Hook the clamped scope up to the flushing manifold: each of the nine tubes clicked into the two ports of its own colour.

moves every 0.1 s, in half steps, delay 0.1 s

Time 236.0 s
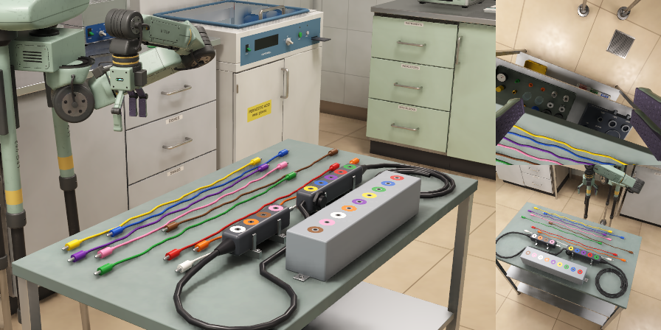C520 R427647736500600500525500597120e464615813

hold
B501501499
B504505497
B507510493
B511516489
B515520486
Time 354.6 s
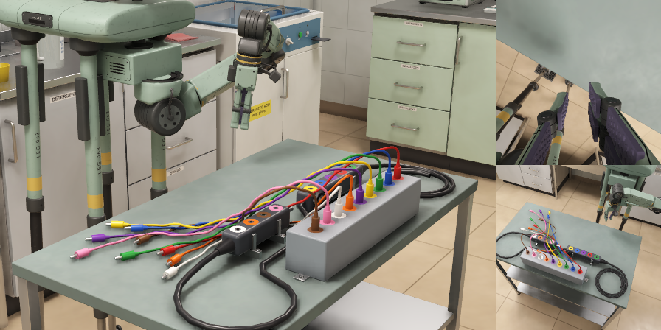C520 R494650754488599501494500400026e513623838

B502458500
B502457500
B502456500
B502456500
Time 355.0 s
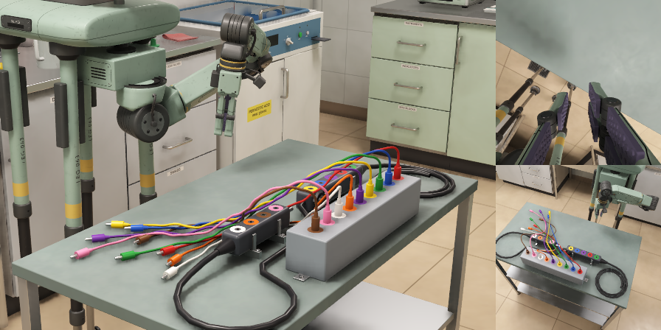C520 R484650739488599501494500400026e503623824

B502455500
B502454500
B502454499
B502455499
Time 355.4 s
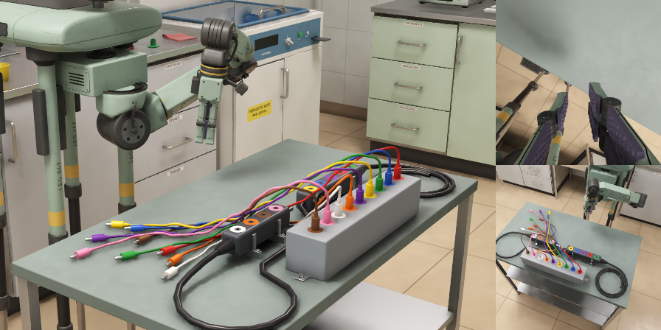C520 R473650722488599501494500400026e492623807

B502454500
B502454500
B502455500
B502455500
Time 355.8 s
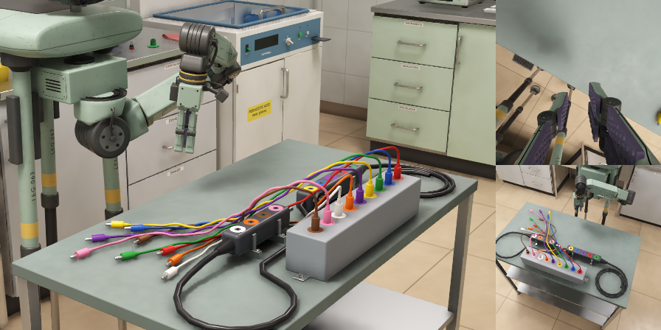C520 R462650706488599501494500400026e481623791

B502456500
B502458499
B502459500
B502461500
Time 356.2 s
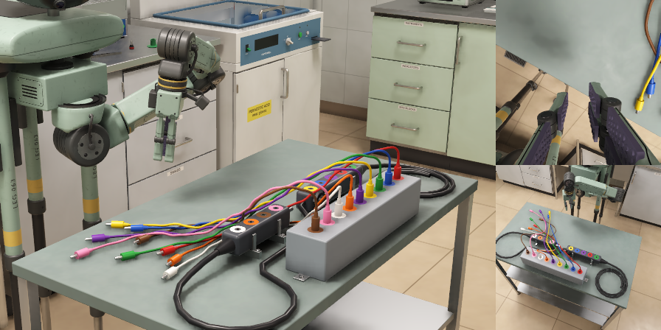C520 R452650691488599501494500400026e471623775

B502462500
B502464500
B501466500
B501468500
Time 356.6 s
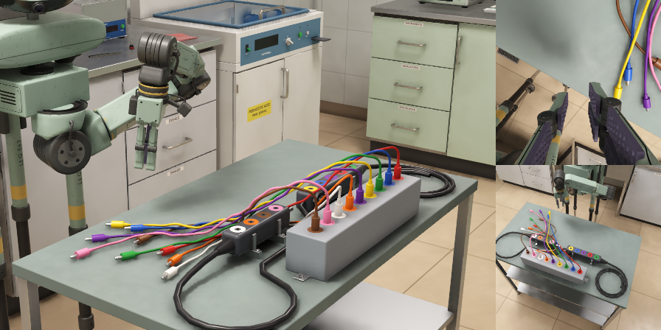C520 R443650677488599501494500400026e462623762

B501471499
B502473500
B501475500
B501478500
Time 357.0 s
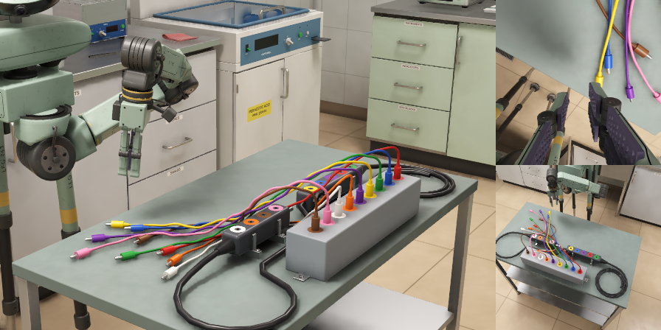C520 R436650667488599501494500400026e454623751

B501481500
B501484500
B500486500
B500490500
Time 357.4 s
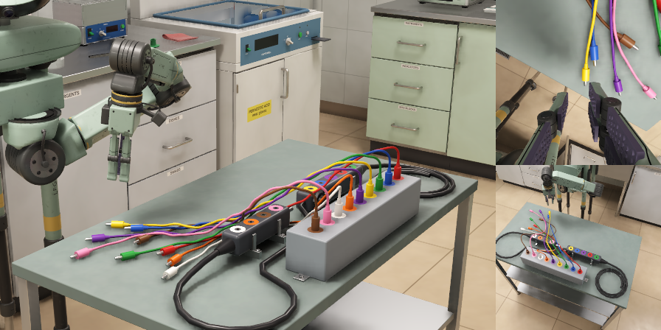C520 R431650660488599501494500400026e449623744

B500493500
B501496500
hold
hold
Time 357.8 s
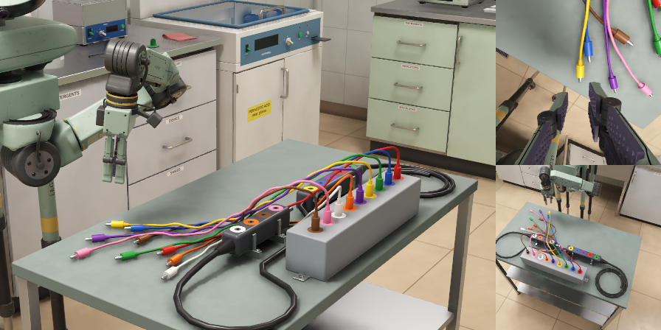C520 R430650658488599501494500400026e448623741

hold
hold
R496526499500500500496
R494554497
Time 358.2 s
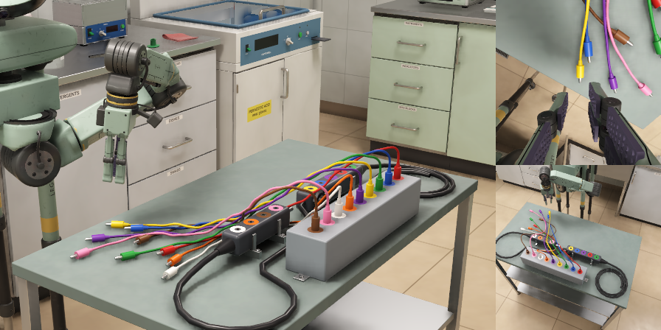C520 R430651658488599501494500400025e448623741

R492564497500502500500
R492564497
R496568499
R500572500
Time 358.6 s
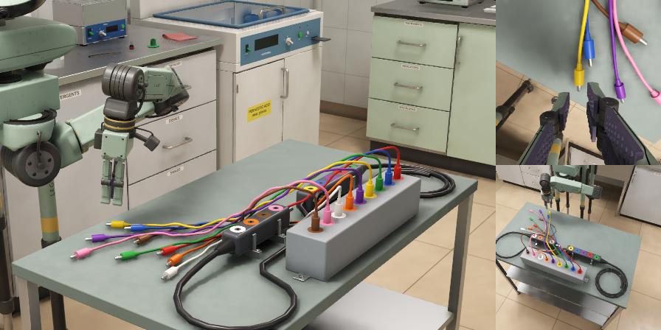C520 R428664658488599501493500400022e449628742

R500562500
R500544500e506526501
R500526500
R500512502
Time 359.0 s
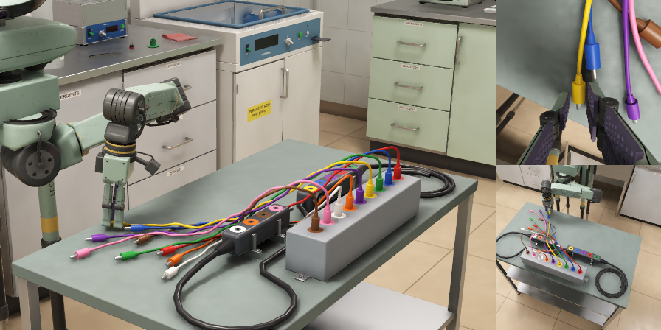C520 R428676658487599501493500400022e450635744

R502502512
R506498519
R511498523e483500526
R517500520e481494525
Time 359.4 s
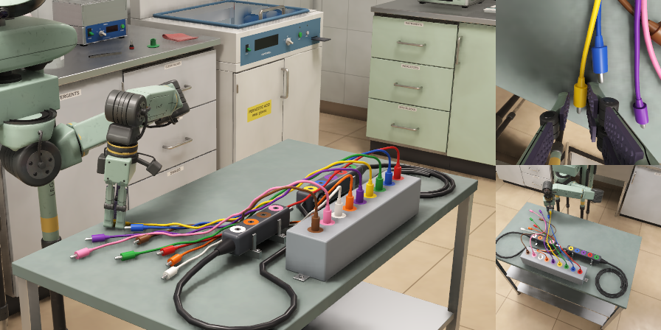C520 R429677660488599501493500400022e449637746

R524502511e490498513
R529502502e497500504
R520502497e498492498
R510504499e493484505
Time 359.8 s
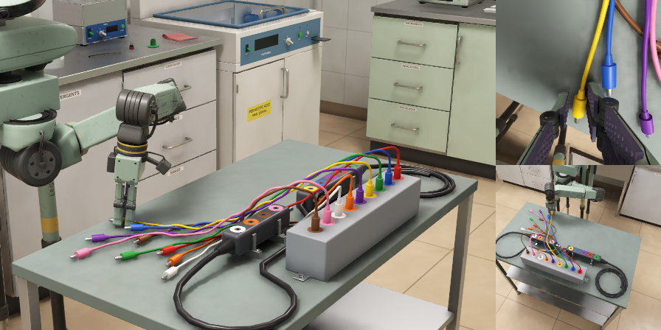C520 R434677662487599501493500400021e447636750

hold
hold
hold
R506504499
R508504499
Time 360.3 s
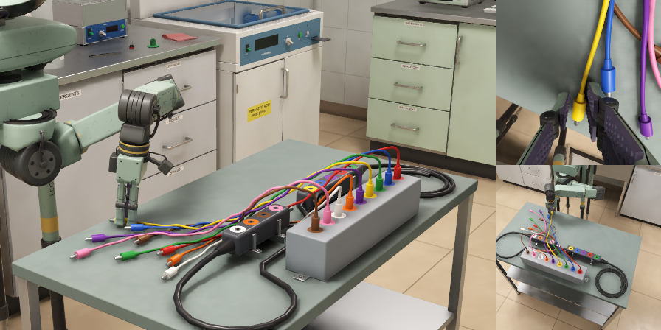C520 R434677662487599501493500400022e446634750

hold
hold
R502504500502500500479
hold
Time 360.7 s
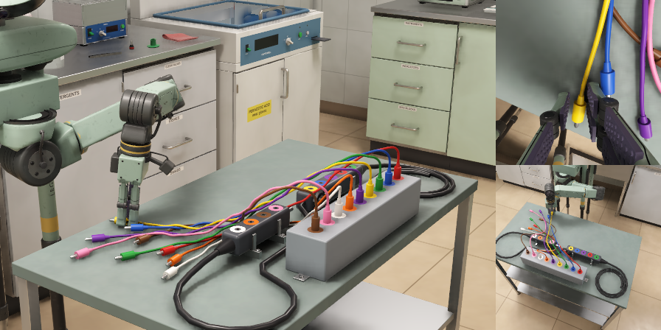C520 R435677662488599501492500400022e446634750

hold
hold
hold
hold
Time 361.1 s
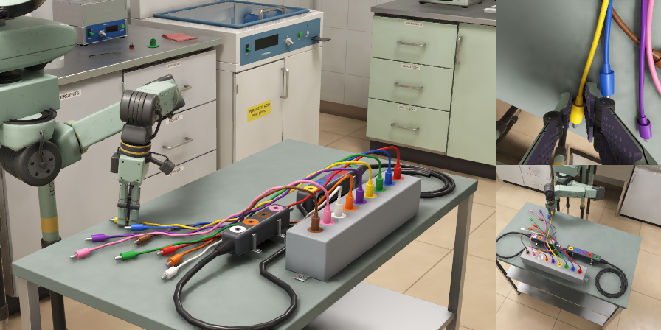C520 R435677662488599501492500400015e446634750

hold
hold
hold
hold
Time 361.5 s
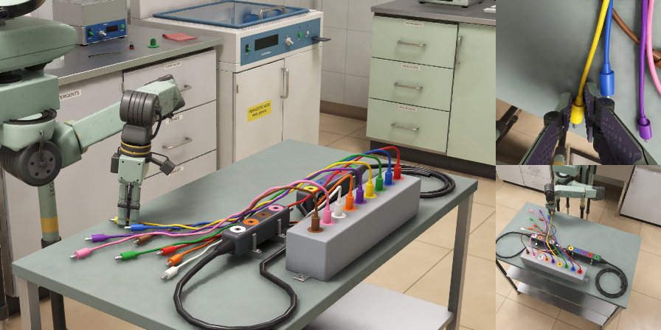C520 R435677662488599501492500400015e446634750

R500482502
R502458502499500496500
R512440497494500485500
R523436491491498473500
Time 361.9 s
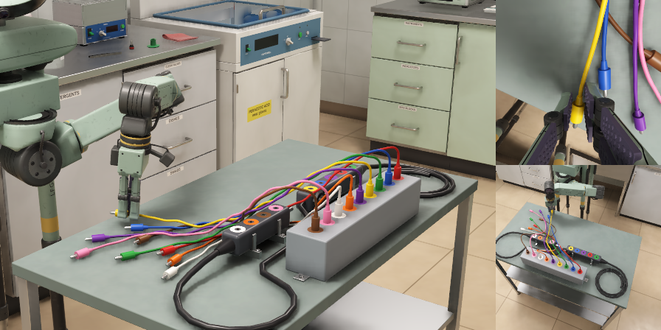C520 R436672662490600501492500400015e446632750

R543436487490498467500
R558440483490498465500
R568448479488496467500
R576452478488496465500
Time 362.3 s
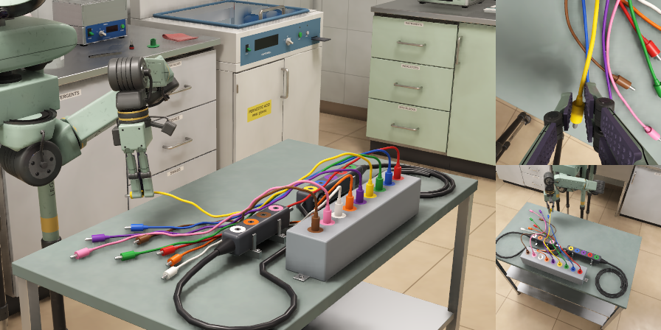C520 R446658659514599493493494400015e442624750

R580460480490496465500
R584464481489494463500e498496500
R583470486489494463500e497500504
R583472489490494465500
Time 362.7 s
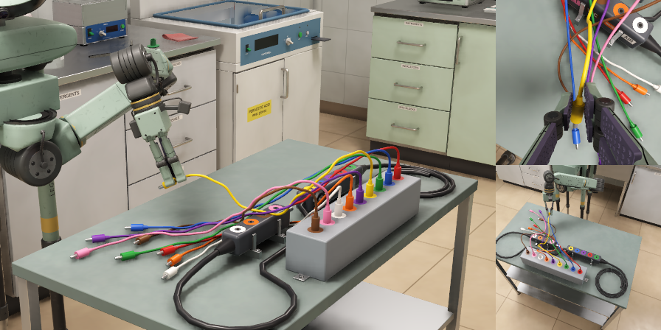C520 R463650654538591486494487401015e441621749

R584476493490494465500
R582480498489494463500
R583482502489492463500
R579482506492492465500
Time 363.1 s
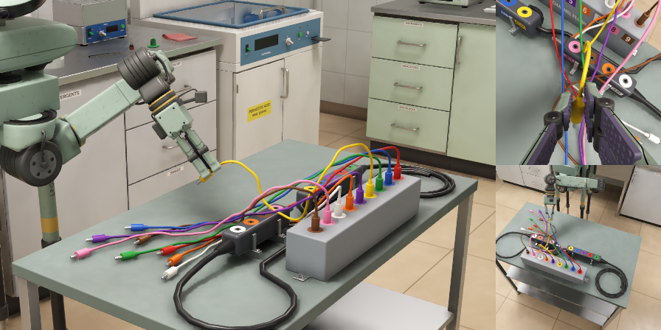C520 R481644653561577482495481402015e440621751

R580484512492494465500
R581488516493496463500
R580492524493496463500
R578494530493496463500
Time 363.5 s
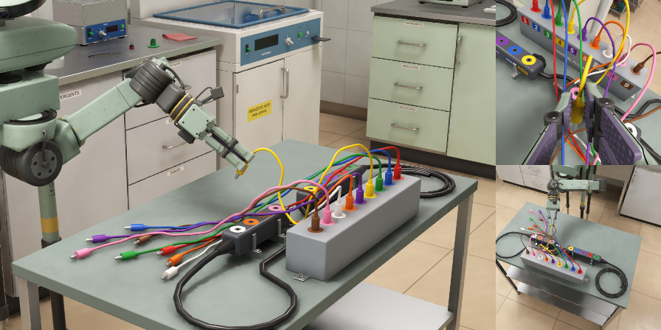C520 R498641656579558481493477403015e438624754

R581498538495498462500
R580502546497502464500
R579508554498508466500
R578514561500512466500e468578552
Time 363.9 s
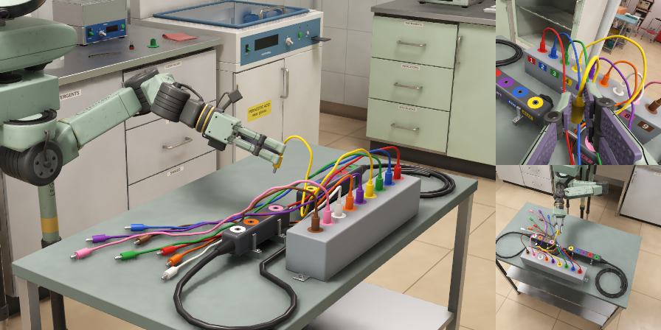C520 R516640664591535479487476404015e436633761

R570526560502518469500e458578554
R557536551505526473500e454578548
R539546539505530479500
R523550523506530485500
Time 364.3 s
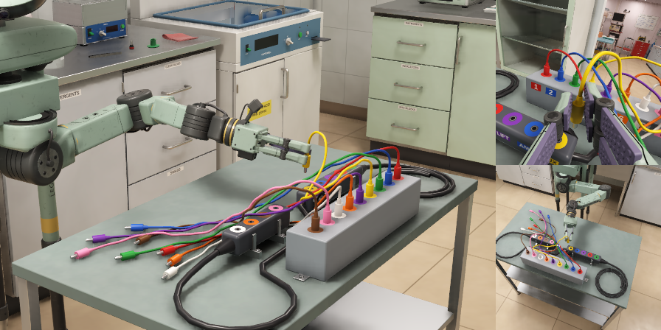C520 R530646676593516466469483407015e428649772

R509534511503520494500
hold
R498502500500500500500
hold
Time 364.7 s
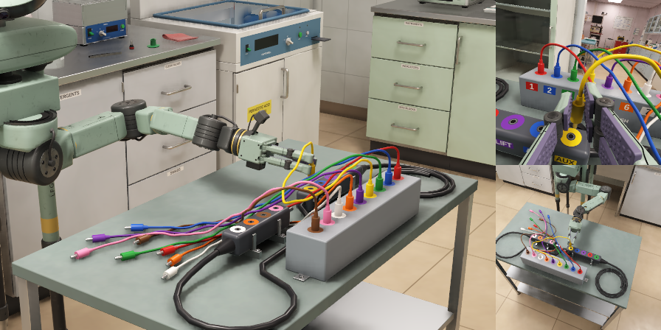C520 R532651678589512455457487411015e423656776

hold
hold
R502510504500502500500
R503520506500504500500
R501518506e494526503
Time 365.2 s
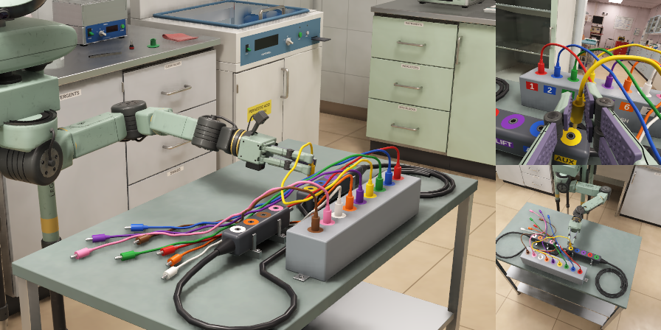C520 R532652678589512455457487411015e423657776

R500510502500502502500e502524498
R500508500e502516498
R502514500e503514496
R500516500e498514500
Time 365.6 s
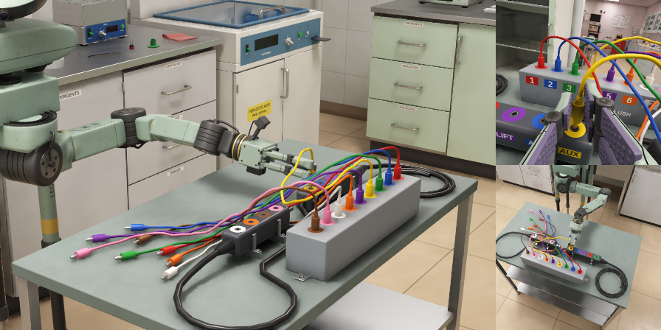C520 R532655679588513454455487412015e422662777

R500528500500500502500
R502530498502500504500
R504534498503500508500
R504538498503500510500
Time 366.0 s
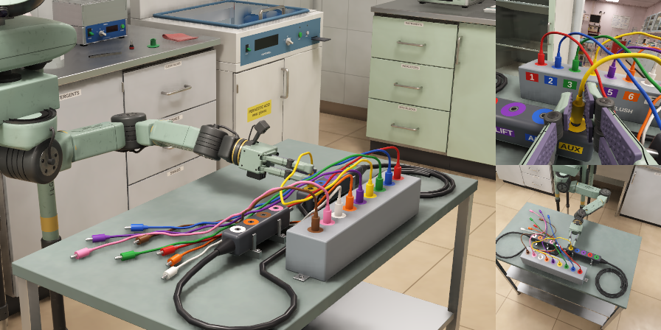C520 R532658679588512454455487412015e422665776

R504546498
R506546497503500512500
hold
hold
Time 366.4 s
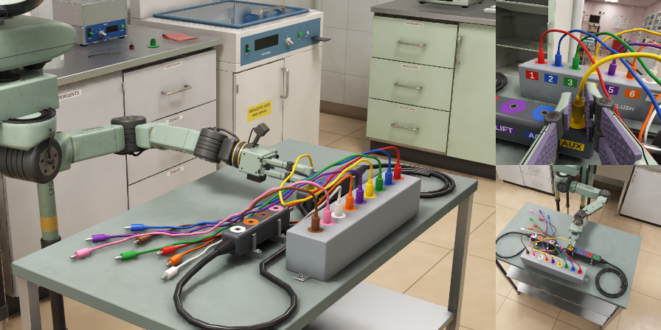C520 R532659679588512454455488412015e422667776

R504516498501500506500
R502498500500500502500
R500492500500500500500
R500492500500500500511
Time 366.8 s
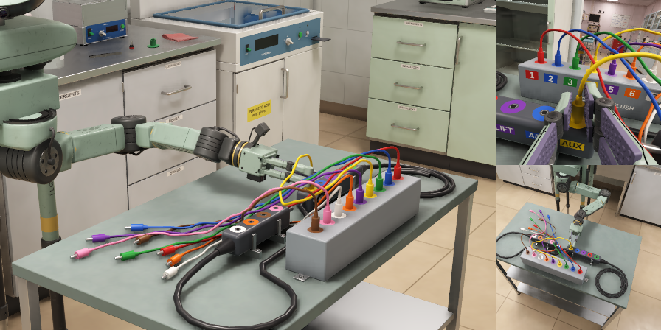C520 R532659679588512453455488412015e422666777

hold
hold
hold
hold
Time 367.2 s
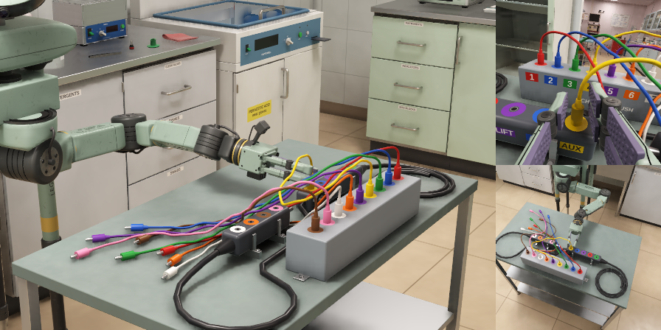C520 R532658679588512453455488412026e422665777

hold
R485498508
R468492516500498500500
R451466526498486502500
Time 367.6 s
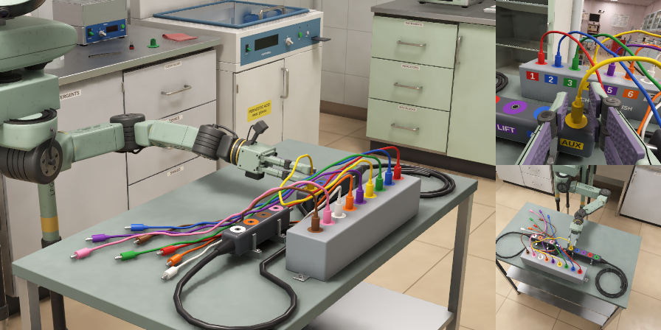C520 R530658680588512454455488412026e421665777

R441440530499474504500e478466515
R435428528499468506500
R436430522499464508500
R439434516498464512500
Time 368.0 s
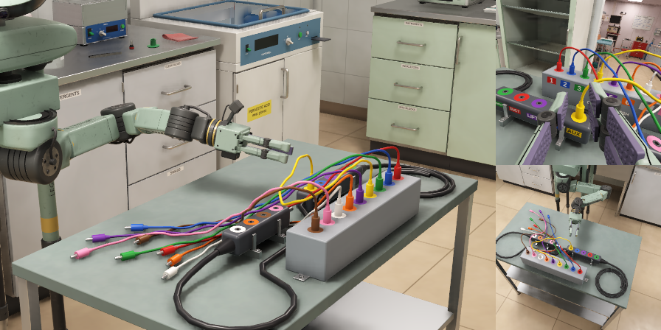C520 R517645686594515471473486405026e416660780

R442442507494466515500e524414481
R443450497490470519500e527410472
R446458487489476524500
R449468478488482530500
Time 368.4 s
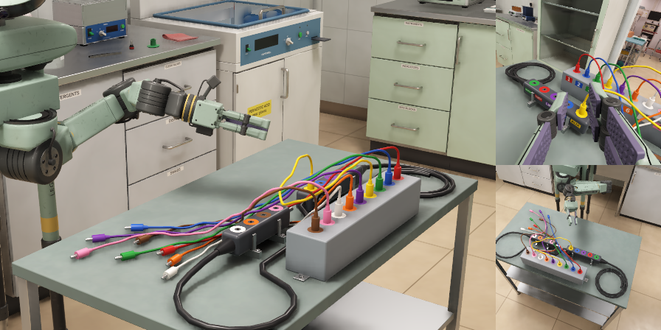C520 R506635688597524490494481402026e420643777

R448476470486490532500
R449482466486498534500
R451488464486504536500
R451492462488508536500
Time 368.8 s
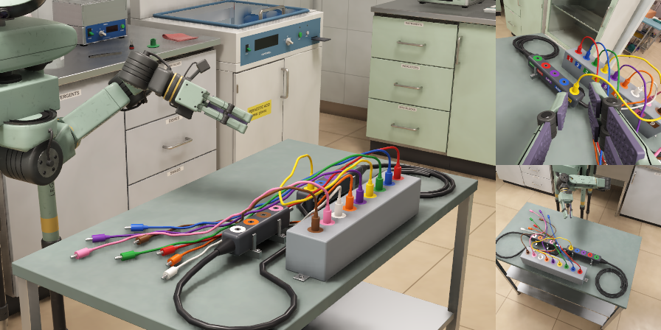C520 R494629681588547493508471405026e425632770

R451494464490510534500
R449494464490514534500
R447496464492514533500
R447500466494514535500
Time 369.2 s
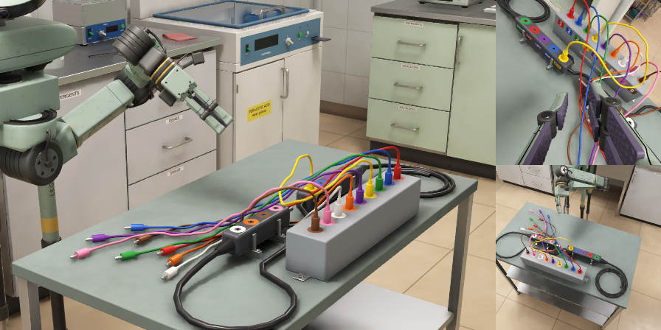C520 R483628674573566482508466406026e430628765

R445500467496516535500
R441502465498516534500
R439504465500516534500
R435508466502516534500
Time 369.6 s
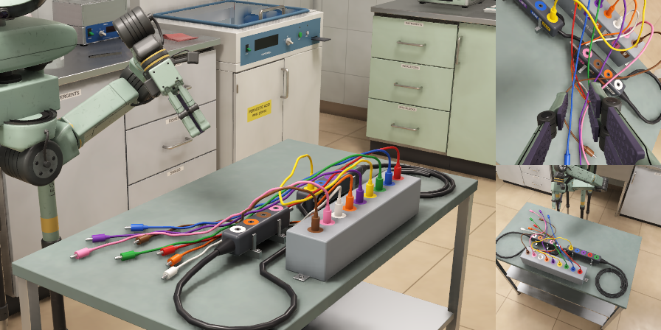C520 R470628666551582474506466406026e434626760

R435510468504514534500
R436516470508512533500
R436522470510510535500
R440530471514508534500
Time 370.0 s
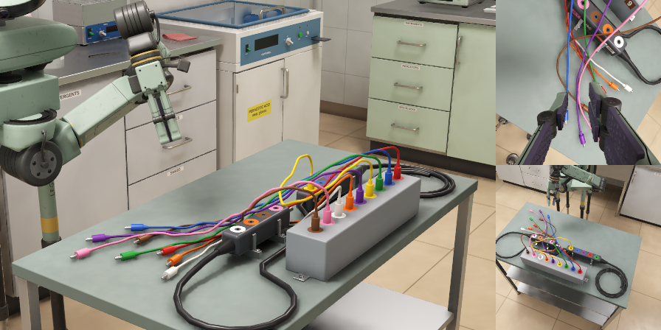C520 R456631660527593474505472404026e438622753

R444538475516506532500
R451550480518502532500
R460562483522500529500
R470576488524496529500e528510466
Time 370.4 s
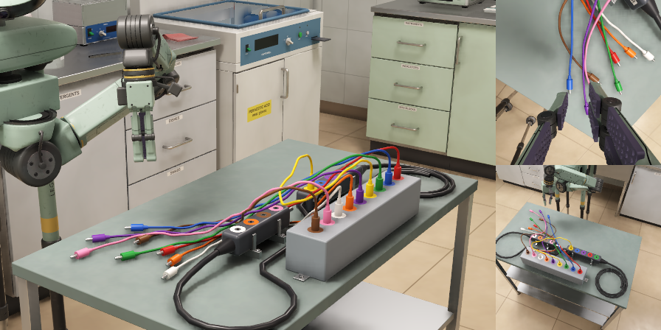C520 R445640655503599486507486401026e443619745

R479580493522494528500
R492552497512496517500
hold
R500500500
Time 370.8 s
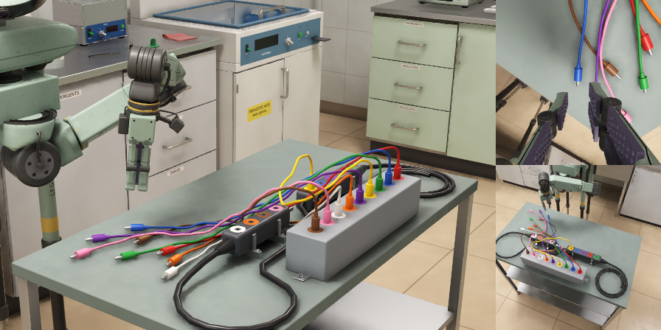C520 R441653653488599499511500401026e448622740

hold
hold
hold
R514544502500506500497
R527586503500512500500
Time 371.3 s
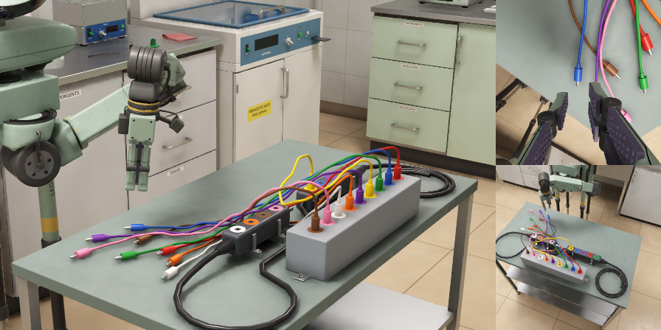C520 R442653653489599498510500401026e448622740

R523596503
R508582501
R500560500500500500500
R500546500
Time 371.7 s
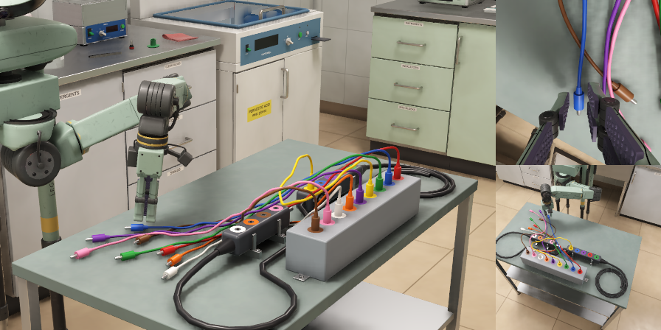C520 R445672654488599499505500400023e450631742

R500526500
R500512500e504514499
R500506500e504512499
Re500502500
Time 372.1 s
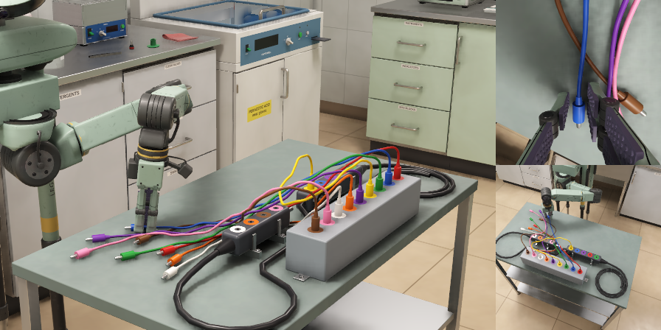C520 R445677654488599499506500400023e451635743

hold
hold
hold
R500504500502500500477
hold
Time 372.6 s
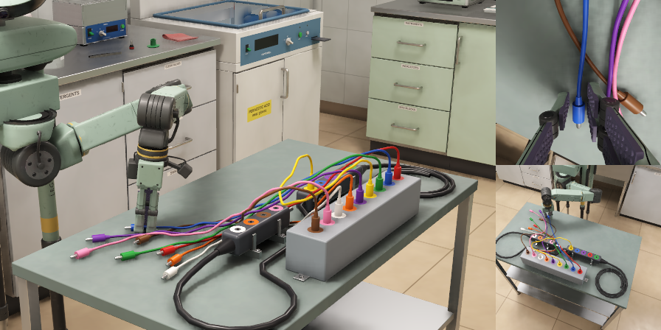C520 R445677654488599499506500400023e451635743

R500504502500500502500
hold
hold
hold
